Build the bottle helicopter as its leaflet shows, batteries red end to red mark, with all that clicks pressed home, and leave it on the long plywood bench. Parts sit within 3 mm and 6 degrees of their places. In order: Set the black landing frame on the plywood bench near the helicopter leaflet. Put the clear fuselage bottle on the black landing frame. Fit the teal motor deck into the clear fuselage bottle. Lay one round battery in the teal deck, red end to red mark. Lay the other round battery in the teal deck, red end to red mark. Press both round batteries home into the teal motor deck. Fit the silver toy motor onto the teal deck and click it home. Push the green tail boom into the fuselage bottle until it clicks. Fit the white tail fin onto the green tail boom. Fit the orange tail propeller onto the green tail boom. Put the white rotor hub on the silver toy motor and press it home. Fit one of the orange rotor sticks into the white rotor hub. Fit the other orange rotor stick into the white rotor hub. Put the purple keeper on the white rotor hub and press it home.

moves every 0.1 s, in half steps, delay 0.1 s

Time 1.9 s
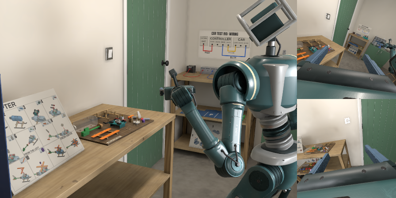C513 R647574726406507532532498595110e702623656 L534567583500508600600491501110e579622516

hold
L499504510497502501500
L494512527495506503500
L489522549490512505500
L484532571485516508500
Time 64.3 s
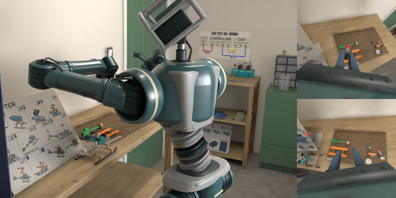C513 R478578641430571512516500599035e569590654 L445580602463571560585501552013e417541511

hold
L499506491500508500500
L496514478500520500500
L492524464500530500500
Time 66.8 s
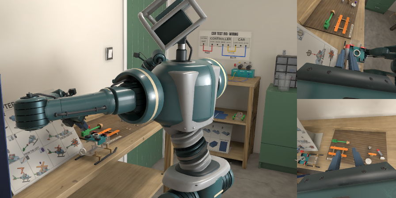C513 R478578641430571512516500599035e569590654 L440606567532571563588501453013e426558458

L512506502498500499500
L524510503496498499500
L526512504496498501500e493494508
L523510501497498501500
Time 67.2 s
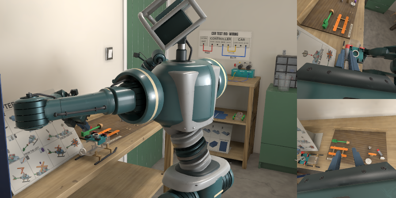C513 R478578641430571512516500599035e569590654 L443607568532572562589500454013e425558458

L515504500
hold
hold
hold
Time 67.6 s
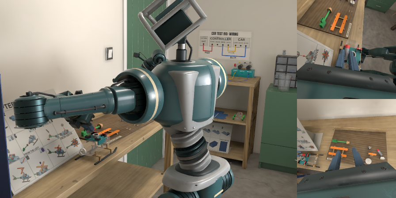C513 R478578641430571512516500599035e569590654 L446609568531573561589500455013e425557459

hold
L498502499
L497502501
L497506501
L498510499
L498514499
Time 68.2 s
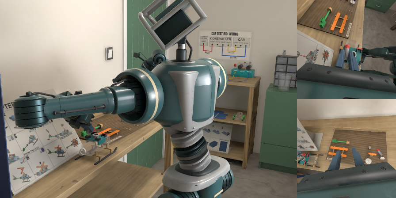C513 R478578641430571512516500599035e569590654 L445609568531573561589500455013e425558459

L498514499
L500510500
hold
hold
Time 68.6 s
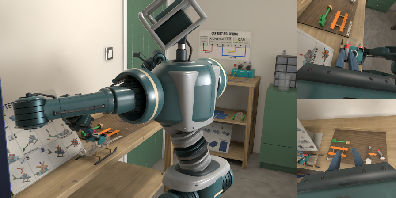C513 R478578641430571512516500599035e569590654 L445612568531573561589500455013e425558460

hold
hold
L500500500500500500510
L500500500500500500508
hold
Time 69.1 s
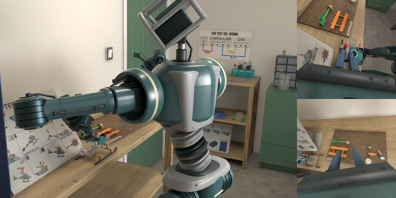C513 R478578641430571512516500599035e569590654 L445612568531573562589500455015e425558459

hold
hold
hold
R501508509501490496524 L500482500
R502518521501480490500 L499464496
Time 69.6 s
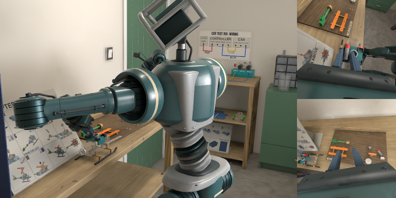C513 R478578641430571512516500599035e569590654 L445612568531573562589500455021e425558459

R504530535500468485500 L491448481
R507538544501458482500 L482438465
R509544553505450476500 L478436456
R509548557506446475500 L479444454
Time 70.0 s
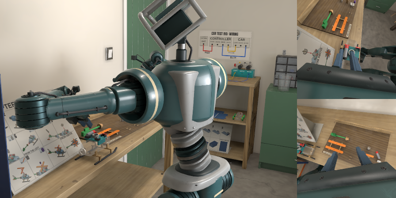C513 R479584648437577497494499600059e572589654 L443602564531573562589501455021e428556454

R511550560508444475500 L482458463
R512550562510444476500 L488472477
R512548564513444477500 L495486490
R511548566517444480500e463468512
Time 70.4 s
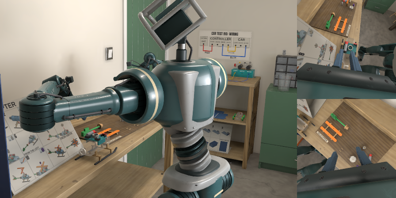C513 R481595661457588479454499589059e568585656 L439592556531573561589500455021e433555447

R511548566519444481500e463462512
R512548569520444481500e465458510
R512548571522444484500e465464506
R511548573523442486500
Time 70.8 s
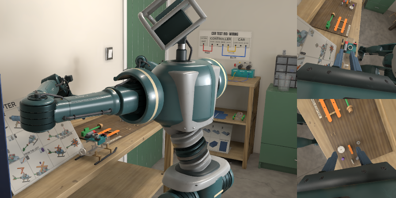C513 R484605675480595477421498561059e559577658 L439591555531573561589500455021e434555447

R509548574524442489500
R507546571526444491500
R505540564523450494500
R505534558520456496500
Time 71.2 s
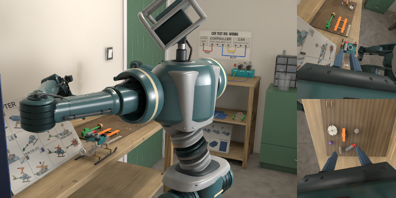C513 R486615690496599488403499523059e551573658 L439591555531573561589500455021e434555447

R503526543516466496500
R502518528511478497500
R500510513
R499502504
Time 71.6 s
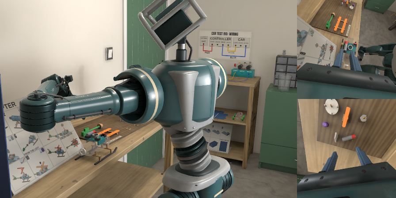C513 R487621700500600499400500498059e548572657 L439591555531573561589500455021e433555447

R500500500500500500500
hold
hold
R492510491
R487518481500498500500
